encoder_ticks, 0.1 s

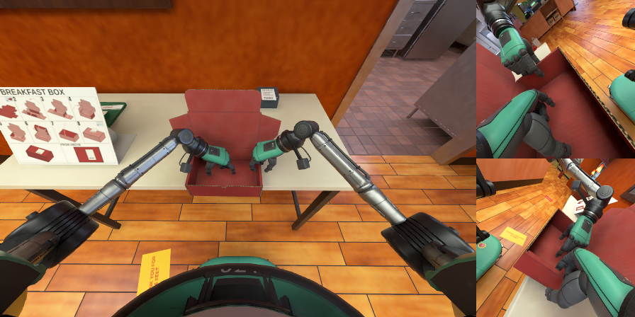R joints 31 32 -35 98 70 -77 -53, 439 -84 857, 4 1 -100, 6 100 2, 17, tips 15 24 125, 15 70 125, 6 41 69, -10 41 66, -21 39 59. L joints 36 31 -45 90 73 -69 -53, 450 66 816, 1 0 -100, -7 100 0, 55, tips 14 1 124, 15 -94 125, 6 -44 74, -10 -41 66, -21 -39 60. Torso joints 300. Base. Head 0 48. Camera 103 -1 1349, 62 0 -78, 0 -100 0
2396,2408,1654,3167,2842,1169,1447,17,15,24,125,15,70,125,6,41,69,-10,41,66,-21,39,59,2460,2406,1531,3069,2875,1263,1441,55,14,1,124,15,-94,125,6,-44,74,-10,-41,66,-21,-39,60,300,0,0,2048,2049,2593

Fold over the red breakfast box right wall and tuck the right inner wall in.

2423,2400,1656,3165,2845,1126,1524,31,15,14,125,15,79,125,6,46,84,-10,41,66,-22,39,58,2443,2407,1536,3052,2890,1277,1418,51,22,-2,124,15,-93,126,6,-43,74,-10,-40,66,-21,-39,59,298,0,0,2048,2049,2593
